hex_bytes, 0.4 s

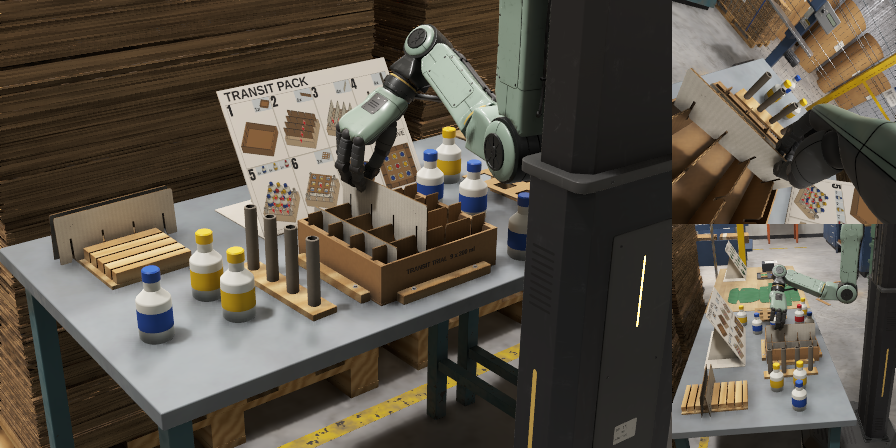R 34 632 1678, -16 98 13, -79 -5 -62, 0, tips 20 47 148, 31 65 149, 8 64 150, -13 52 68. Base. Camera 780, -1 39 92, 100 2 0

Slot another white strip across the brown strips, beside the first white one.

81C7EA93D7FA81D803FFF800800800800800800800800800800800800800800800
